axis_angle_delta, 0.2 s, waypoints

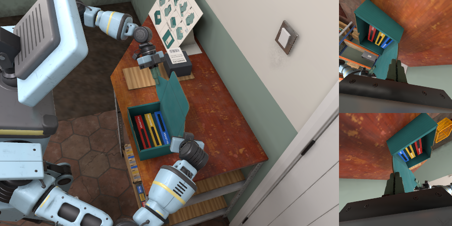R 593 -147 164, 15 72 -68, -93 34 17, 2. L 596 157 167, 14 -71 -69, 93 34 -16, 2. Base. Camera 286 -687 1120, 25 56 -79, 94 -32 8

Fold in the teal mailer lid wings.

right position: -1.0 0.3 0.0; rotation: -0.20 -0.05 -0.98 10.2; gripper: 0.0
left position: -0.9 -0.2 -0.1; rotation: 0.19 -0.09 0.98 10.7; gripper: 0.0
base: 0.0 0.0 0.0
